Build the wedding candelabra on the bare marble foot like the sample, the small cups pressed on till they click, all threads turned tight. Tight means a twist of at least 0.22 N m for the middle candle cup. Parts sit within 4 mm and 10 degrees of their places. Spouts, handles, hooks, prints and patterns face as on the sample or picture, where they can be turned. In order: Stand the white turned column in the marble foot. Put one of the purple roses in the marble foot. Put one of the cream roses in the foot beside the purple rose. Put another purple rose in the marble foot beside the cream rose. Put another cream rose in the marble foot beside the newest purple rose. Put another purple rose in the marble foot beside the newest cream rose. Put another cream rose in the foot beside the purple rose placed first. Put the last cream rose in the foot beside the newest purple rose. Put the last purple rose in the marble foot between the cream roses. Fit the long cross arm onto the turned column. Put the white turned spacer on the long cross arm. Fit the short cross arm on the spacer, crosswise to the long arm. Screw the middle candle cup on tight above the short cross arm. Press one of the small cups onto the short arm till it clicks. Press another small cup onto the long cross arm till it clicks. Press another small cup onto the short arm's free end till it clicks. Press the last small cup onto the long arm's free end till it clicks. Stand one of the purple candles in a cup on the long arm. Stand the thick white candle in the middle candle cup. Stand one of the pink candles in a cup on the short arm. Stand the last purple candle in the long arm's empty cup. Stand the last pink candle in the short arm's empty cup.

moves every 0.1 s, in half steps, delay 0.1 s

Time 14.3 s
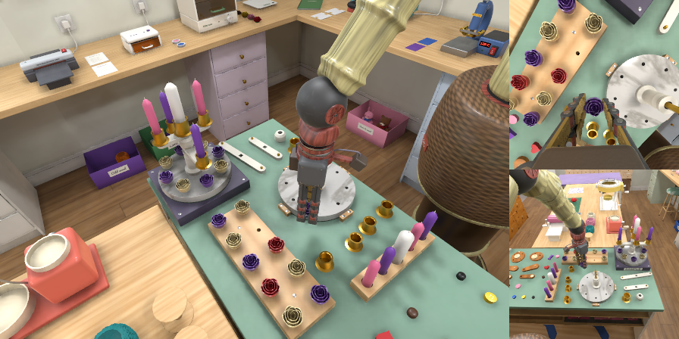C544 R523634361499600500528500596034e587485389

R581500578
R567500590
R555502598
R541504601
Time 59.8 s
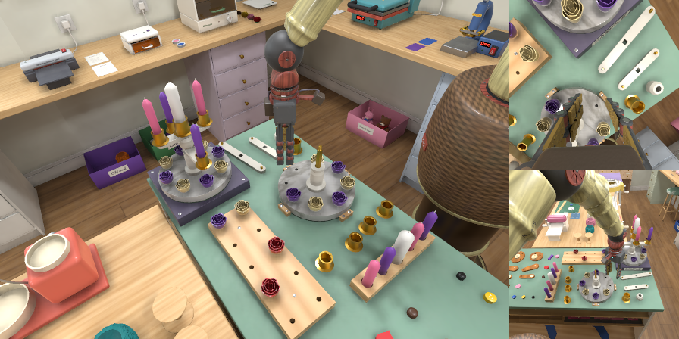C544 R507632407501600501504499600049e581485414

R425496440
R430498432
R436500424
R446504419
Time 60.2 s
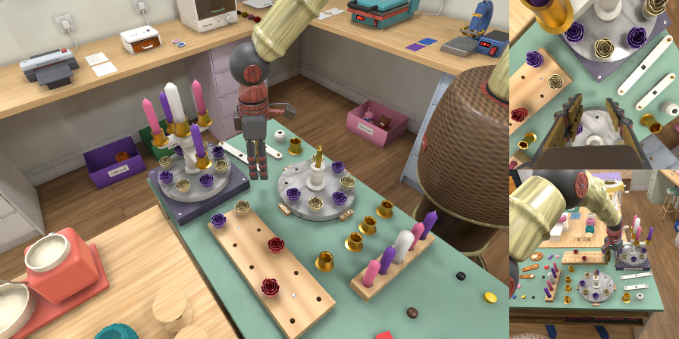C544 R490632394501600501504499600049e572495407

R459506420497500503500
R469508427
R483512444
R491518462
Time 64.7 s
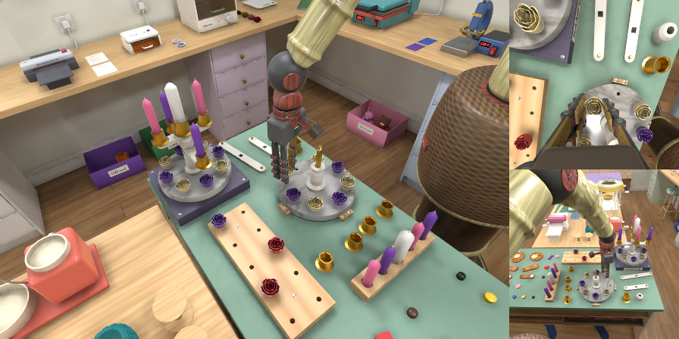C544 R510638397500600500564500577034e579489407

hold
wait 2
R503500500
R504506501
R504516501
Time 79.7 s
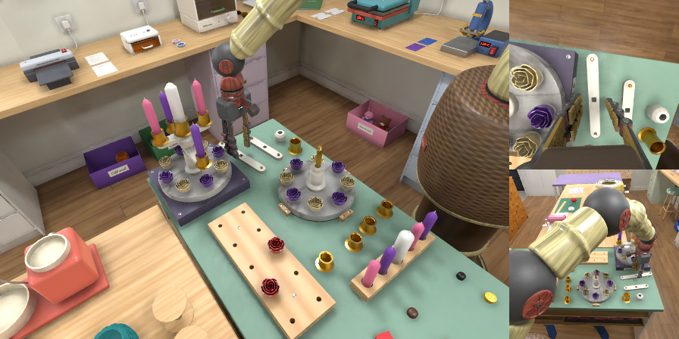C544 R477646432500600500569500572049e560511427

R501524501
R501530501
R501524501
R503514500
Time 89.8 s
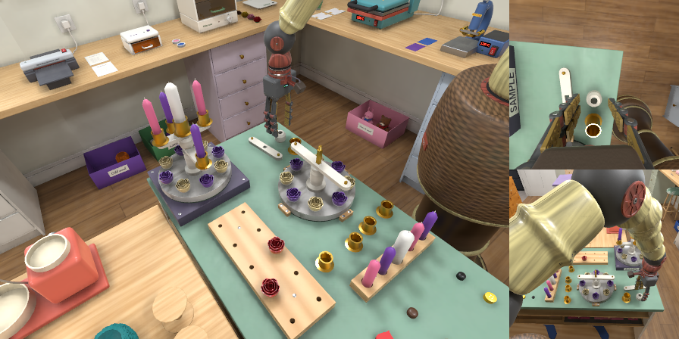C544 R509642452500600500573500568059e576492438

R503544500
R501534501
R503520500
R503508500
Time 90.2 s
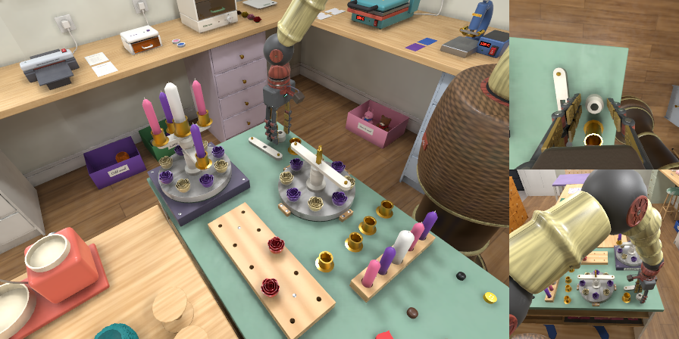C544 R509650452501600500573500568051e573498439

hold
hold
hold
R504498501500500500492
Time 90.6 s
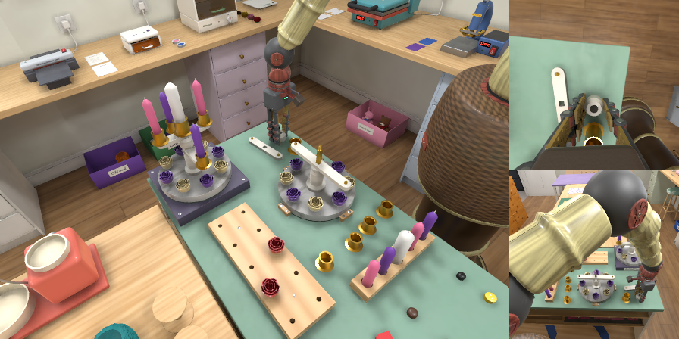C544 R509652452500600500573500568034e572499439

R504486501
R504466501
R504438493
R509420478
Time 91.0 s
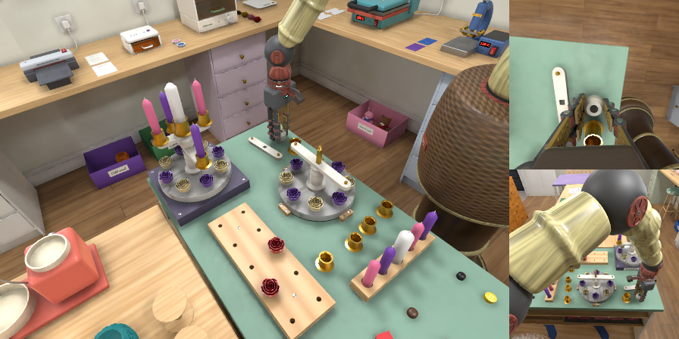C544 R509649452500600500573500568034e574497438

R518412459
R524412443500500500504
R526416432
R530424425
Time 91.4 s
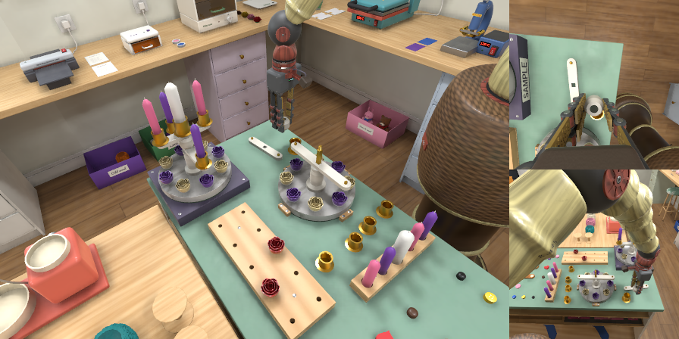C544 R512632444499600501574500568034e583483432

R531430420
R532434416
R534440412
R536448409
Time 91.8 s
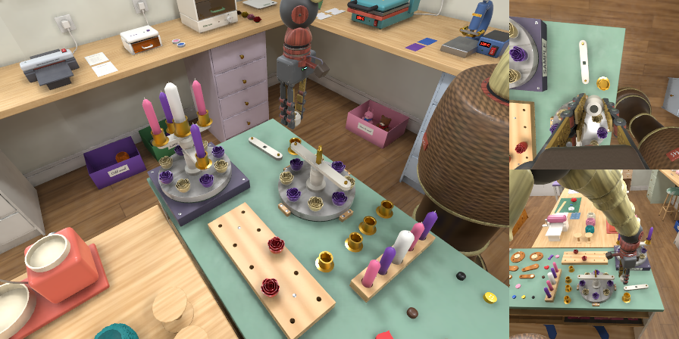C544 R519616426499600501574500568034e594472423

R538456407
R536464406
R534476412
R530488425
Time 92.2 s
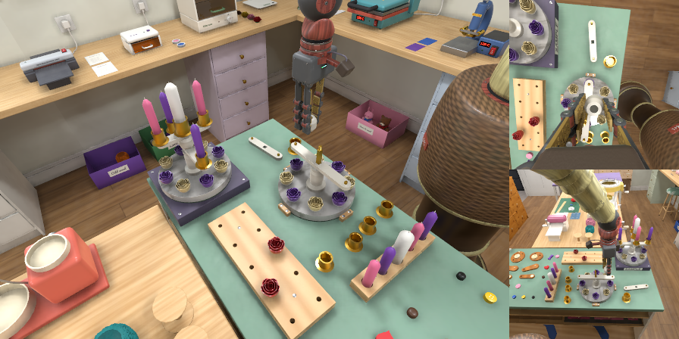C544 R526607406499600501574500568034e603465414

R524502446
R514510470
R506508487
hold
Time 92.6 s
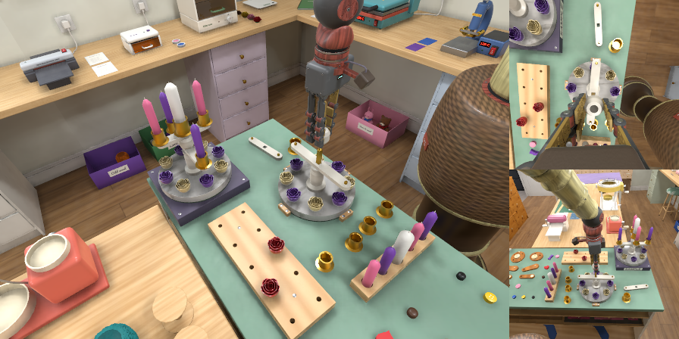C544 R531607394500600501574500568034e605465409

R501498501
hold
hold
hold
R501504501
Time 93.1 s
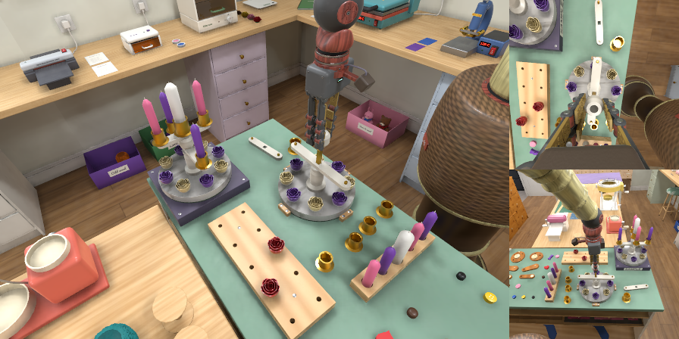C544 R531608393500600501574500568034e605465409

R503510503
R504516501
R504520501
R501534501
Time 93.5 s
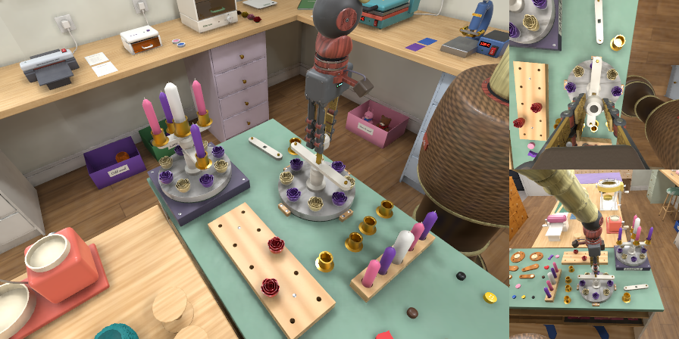C544 R531611393500600501574500568034e604466408

R501546501
R503548503
R503538503
R504524501499500501500
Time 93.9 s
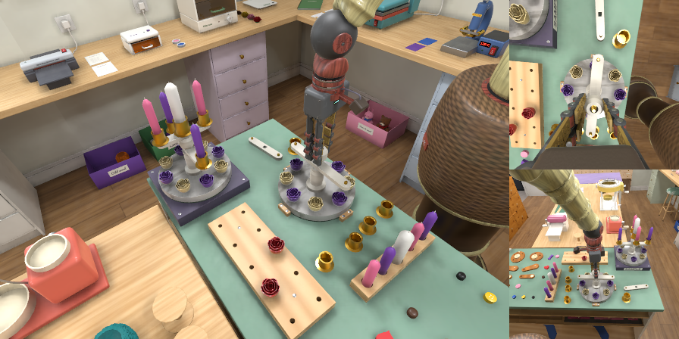C544 R531621393500600501574499568034e598471407

R504512501
hold
R503502500
hold
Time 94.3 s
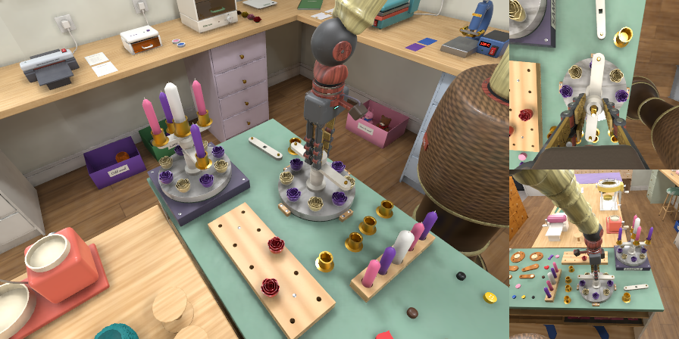C544 R531624393500600500573500568034e596473407

hold
R504500501500500500511
hold
hold
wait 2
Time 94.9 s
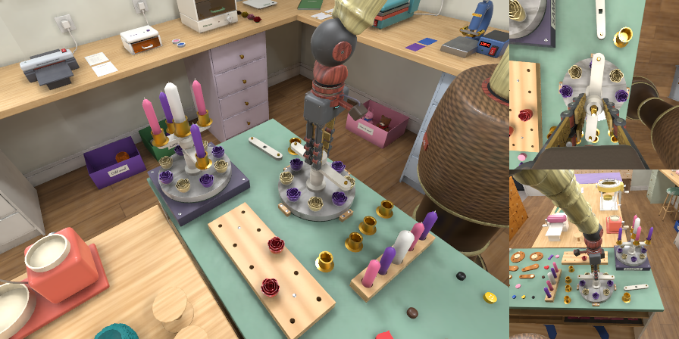C544 R531624393500600500574500568035e596473407

R501496501
R501494501
hold
hold
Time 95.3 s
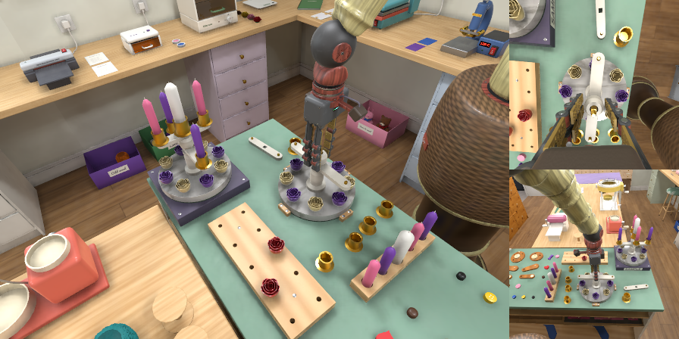C544 R531624393500600500573500568045e596473407

hold
R501478501500500500504
R503458503
R504432501
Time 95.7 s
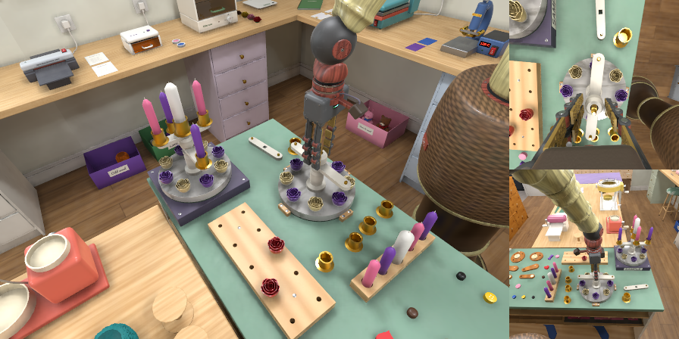C544 R530621393500600500573500568045e597472407

R504422504
R492432515
R482460529499500499500
R463494550
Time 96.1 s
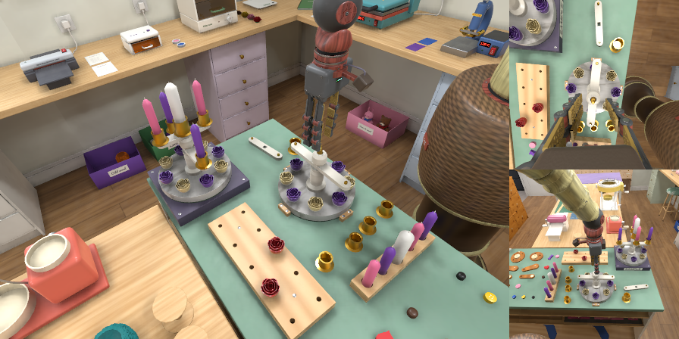C544 R530607395499600500573500568049e604465409

R450520571
R445538582
R445544582
R448550579
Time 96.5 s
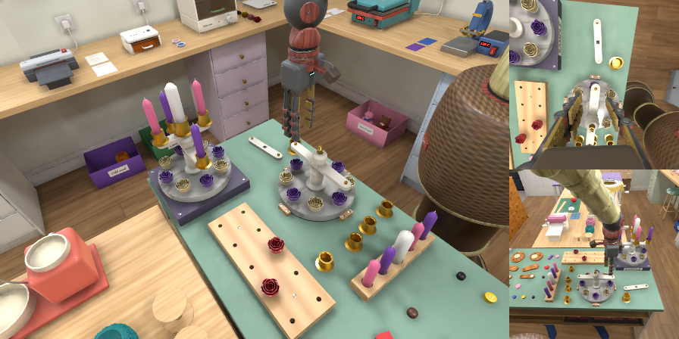C544 R518613410501600499574500568049e596470415

R448554579
R449558578
R449562575
R453566570503498503500
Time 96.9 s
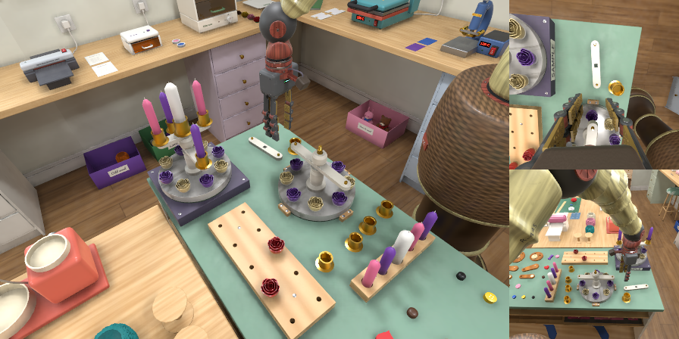C544 R506626427501600499574500568049e583481423

R455568565
R465562551
R476554535
R490538520
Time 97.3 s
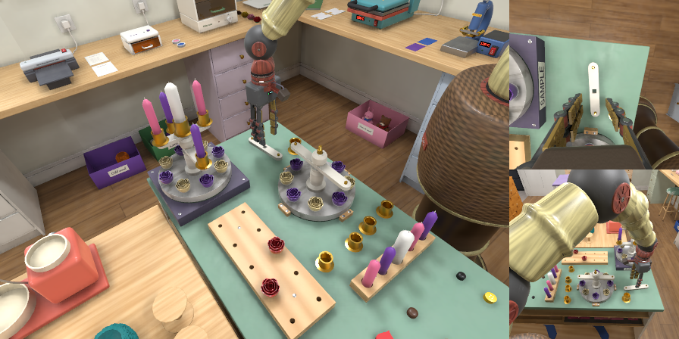C544 R497641440501600500573499568049e572495430

R498524509500500503500
R501510501
hold
hold
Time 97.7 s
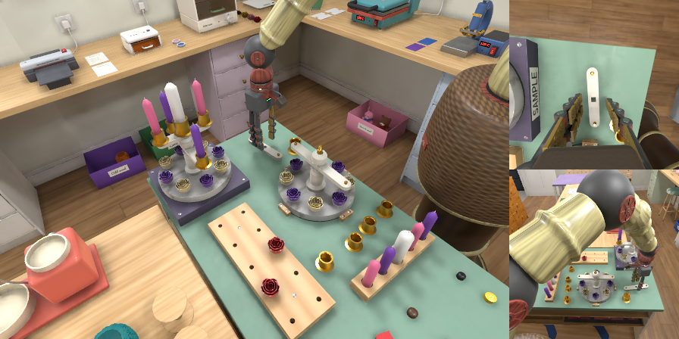C544 R496646441500600500573500568049e569500432

hold
R501496501
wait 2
R501510501500500500468
R501524501
R501528501
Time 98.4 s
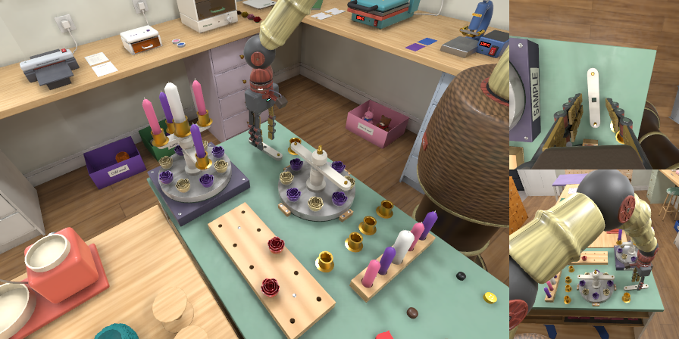C544 R496647441500600500573500568049e569501432

R501522501
R503514500
R503506500
hold
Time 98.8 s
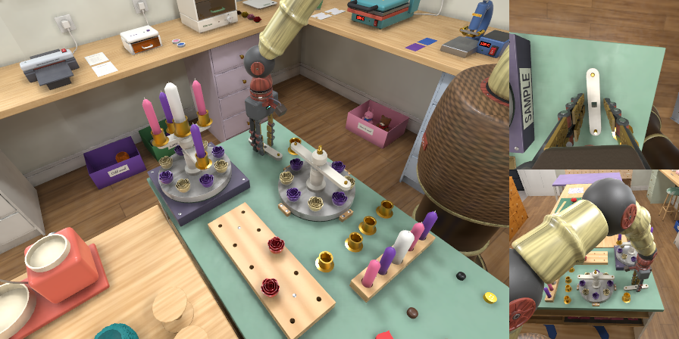C544 R496652441500600500573500568037e567505432

hold
hold
R504474501
R504450501500498500500
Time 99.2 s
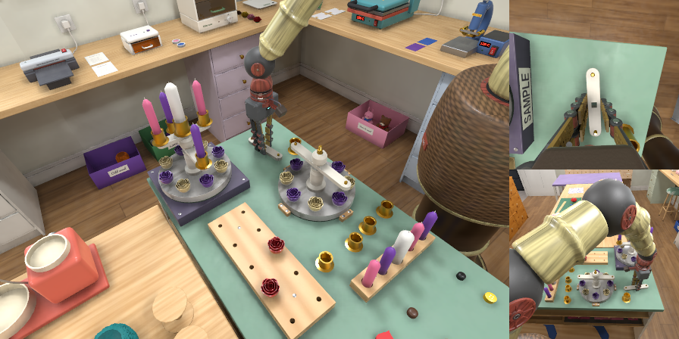C544 R496653441500600500573500568025e567505432

R510434495500484500500
R521434489500470500500
R529436483500464500500
R534438480500464500500
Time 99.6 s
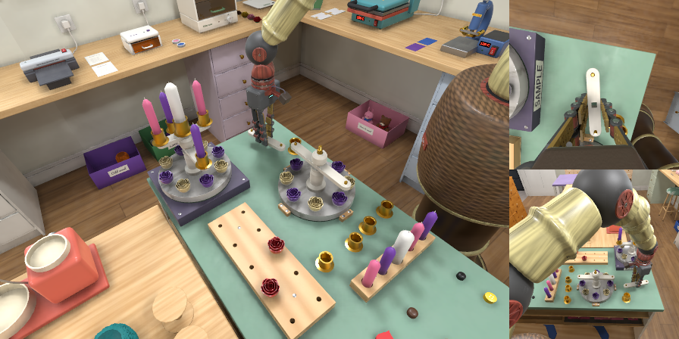C544 R498641440500600500565500576025e572496431

R537442474500464500500
R540446471499464499500
R539450468500464497500
R539452465500464497500
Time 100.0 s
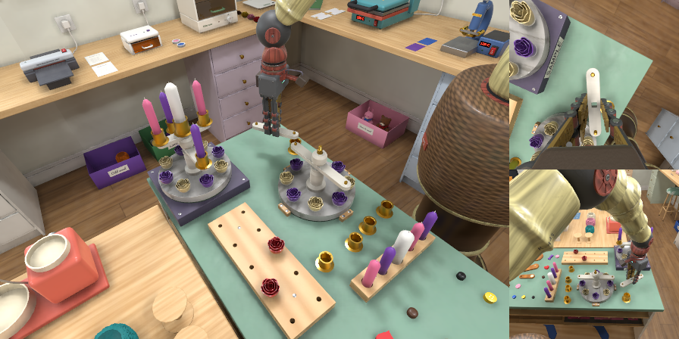C544 R505629434499600500541501591025e580485428

R539452463500464500500
R542454460500464500500
R542456457499462499500
R537460456500464497500
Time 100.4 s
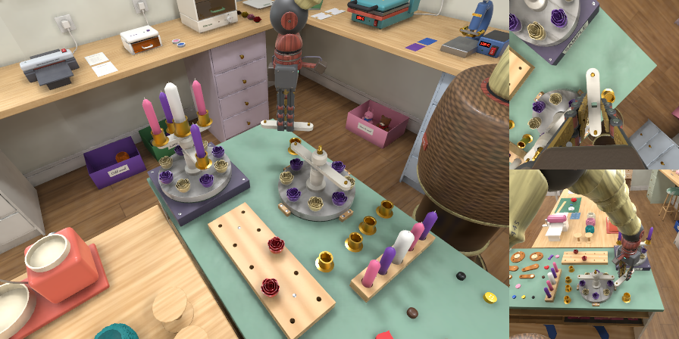C544 R514619426499600500515500599025e590476423

R536462451500464497500
R537464450499464499500
R535468449500464500500
R534472444500464500500
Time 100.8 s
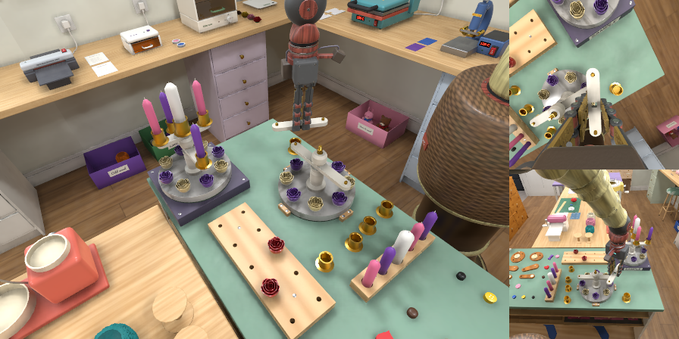C544 R521612415500600500487500599025e598469418

R531476442499464499500
R529482440499464499500
R524490441499466499500
R521498444499468499500
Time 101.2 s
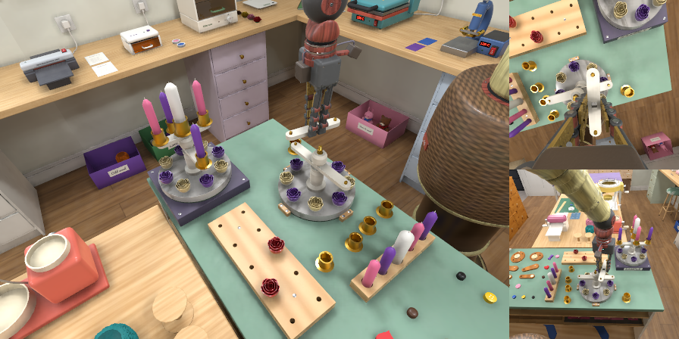C544 R528607402500600500460500592025e604465413

R515504462499476501500
R509508481499486501500
R505504494
R503500500499498499500
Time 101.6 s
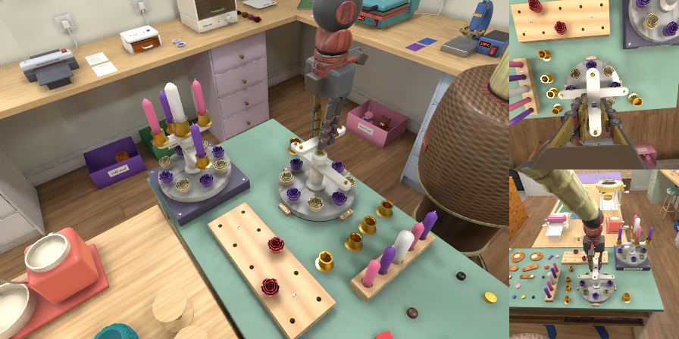C544 R531608393500600500444500583025e605465409

hold
hold
Re490496496
hold
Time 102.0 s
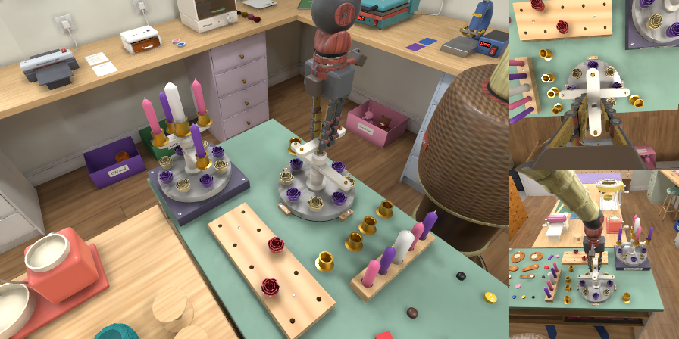C544 R531609393501600500443501583025e604466409

hold
hold
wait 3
R501498501
R501500501
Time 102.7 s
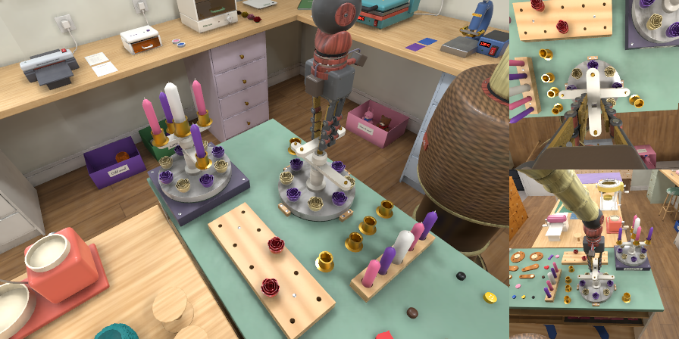C544 R531609393500600500444501583025e604465409

R501504501
R501508501
R501508501
R501506501
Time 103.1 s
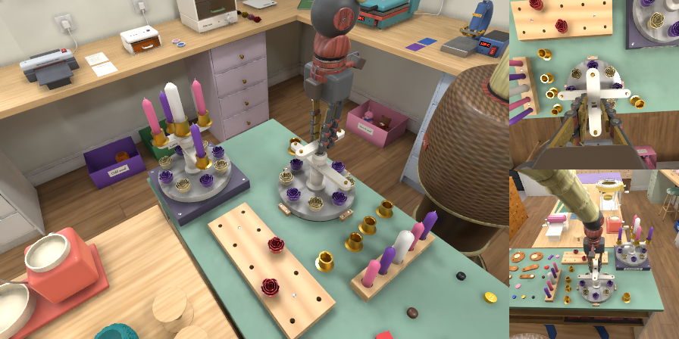C544 R530611393501600500444501583025e603466408

R504506501
R504508501
R501508501
R501508501
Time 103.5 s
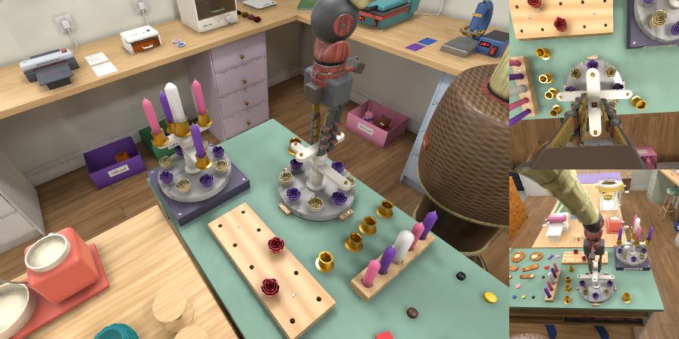C544 R531613393501600500444501583025e602467408

R503508503
R504506501
R503506500
R501508501
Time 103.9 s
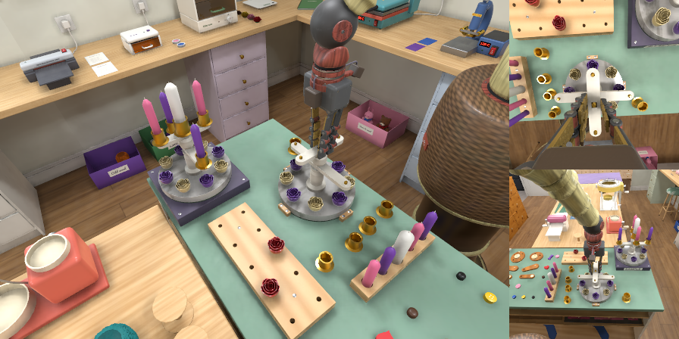C544 R530615393500600500444501583025e600468408

R501508501
R503508503
hold
hold
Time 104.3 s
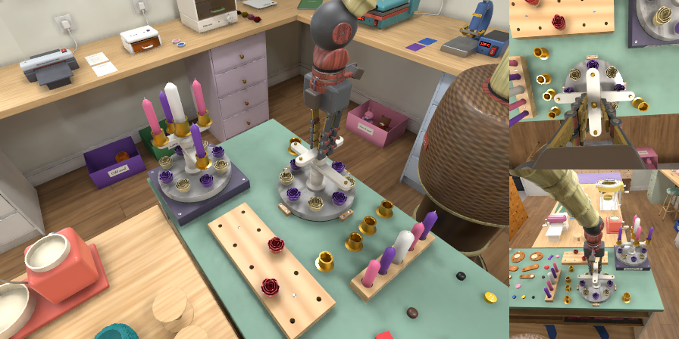C544 R530616393501600500444501583025e599469408

R501498501
hold
hold
hold
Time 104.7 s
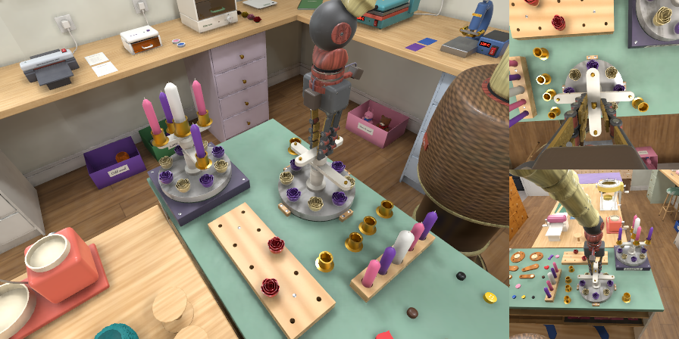C544 R530616393501600500444501583025e600469408

hold
hold
R504496501500500500511
hold
hold
R503496503
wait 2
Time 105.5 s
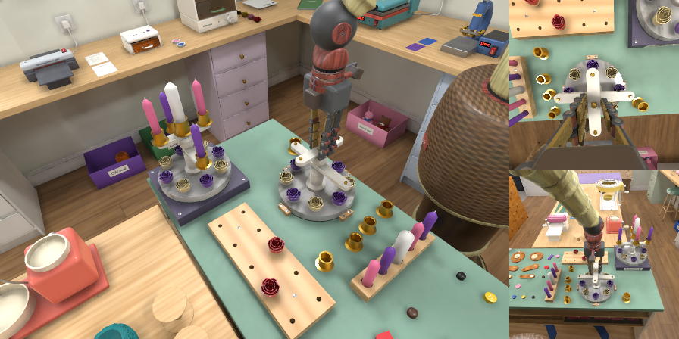C544 R530616393501600500444500583033e600469408

hold
hold
R503472500499500501526
R502450504
R500442518501490501500
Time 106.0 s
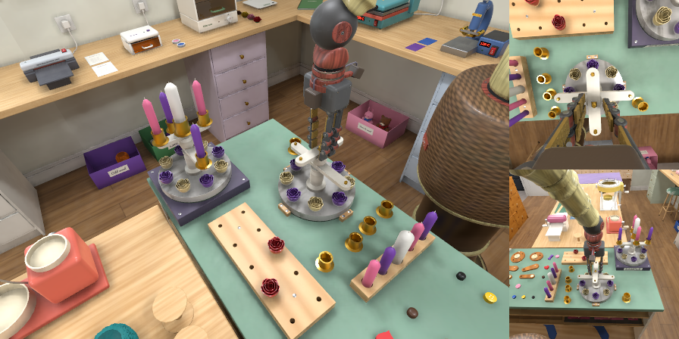C544 R530614393500600499444501583036e601468408

R496454537501480499500
R488480564500470500500
R481510587500466500500
R481536596500464500500
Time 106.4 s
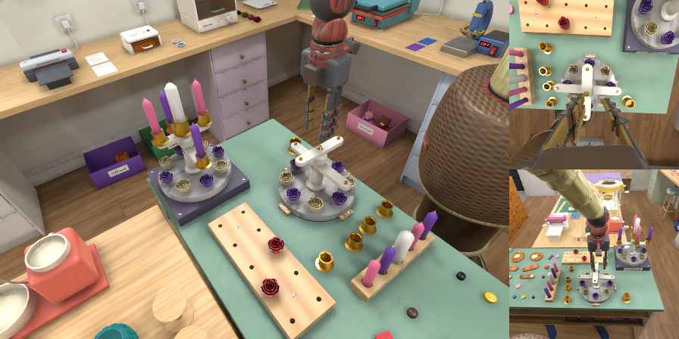C544 R529605401500600500433500574043e605464412

R482552592501462501500
R486564584501460501500
R487570580501460501500
R487576574501462501500
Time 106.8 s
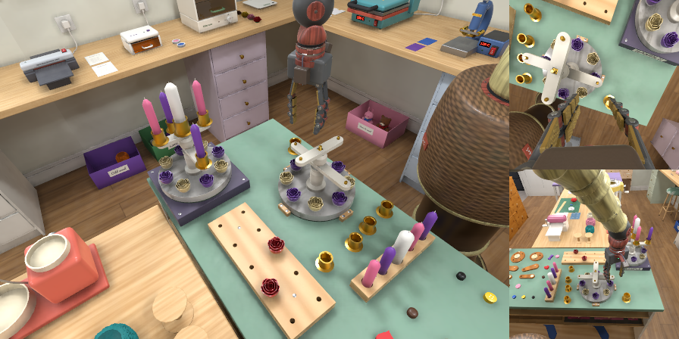C544 R524616420500600499415501552062e596470421

R488578567503464503500
R492572554503466503500
R494562540501472501500
R499544526501482501500
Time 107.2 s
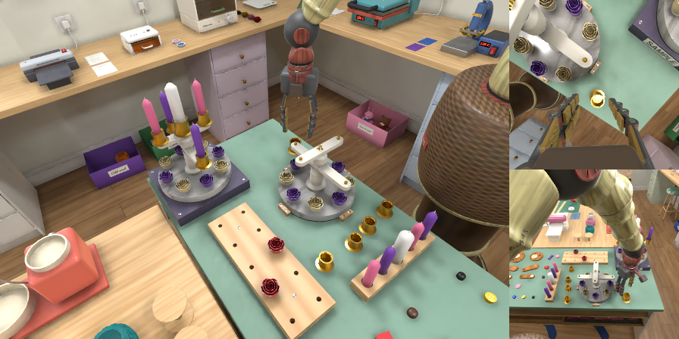C544 R521633435500600499404501527062e586481428

R502528513501488501500
R502510504
hold
hold
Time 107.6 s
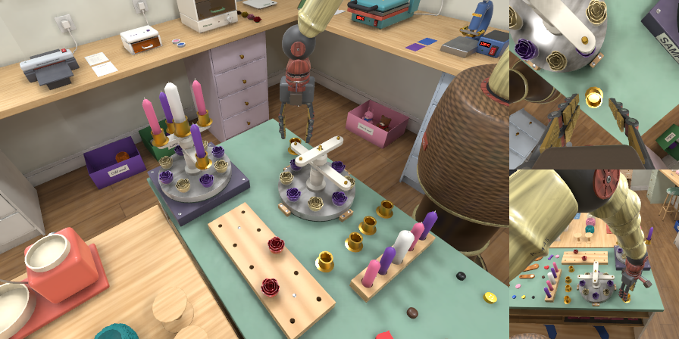C544 R521640438500600500401500517062e582486430

hold
hold
R503518500500500500465
R501538499
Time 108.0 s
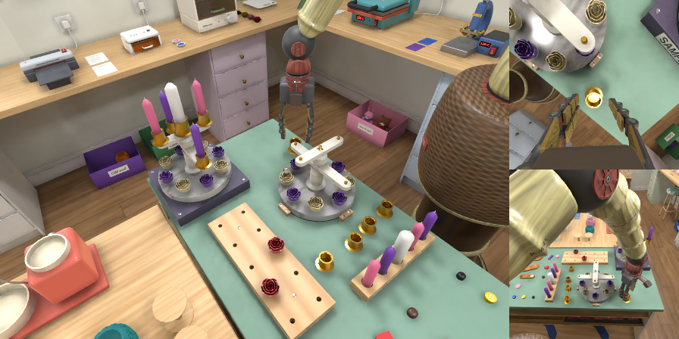C544 R520641438500600500401500517062e582486430

R501546499
R500538500
R503524500
R503508500
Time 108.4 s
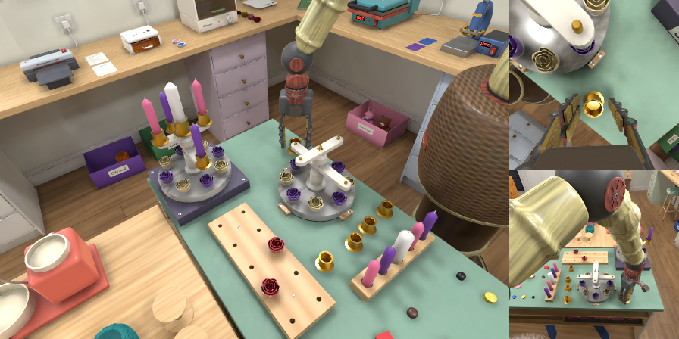C544 R520650438501600500401501517057e577492431

R503500500
hold
hold
R501474501
